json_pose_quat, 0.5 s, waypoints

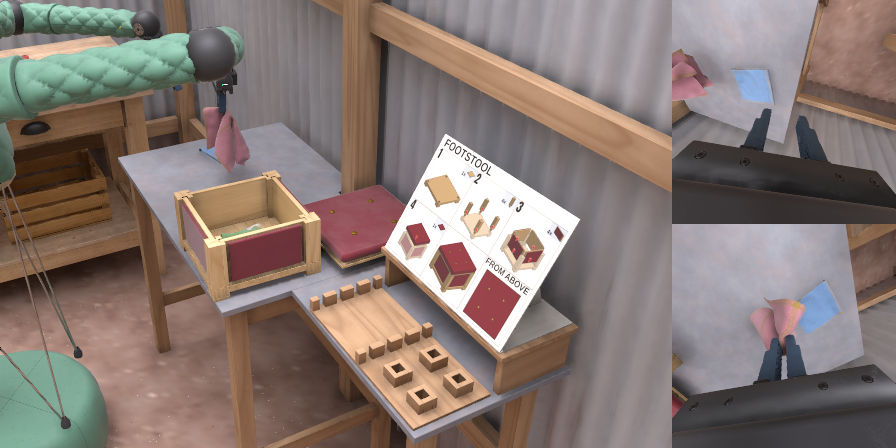R 769 18 217, 1 15 -99, 19 97 15, 8. L 724 294 195, 28 -26 -92, 9 97 -24, 36. Base. Camera 43 -1941 1103, 42 74 -53, 87 -49 1
{"right": {"position": [0.769, 0.018, 0.217], "rotation": [0.004, -0.094, -0.993, -0.077], "gripper": 0.008}, "left": {"position": [0.724, 0.294, 0.195], "rotation": [0.148, 0.029, 0.980, -0.128], "gripper": 0.036}, "base": [0.000, 0.000, 0.000]}

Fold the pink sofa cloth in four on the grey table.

{"right": {"position": [0.780, 0.020, 0.248], "rotation": [0.004, -0.139, -0.989, -0.054], "gripper": 0.005}, "left": {"position": [0.708, 0.267, 0.210], "rotation": [0.242, 0.094, 0.963, -0.076], "gripper": 0.039}}
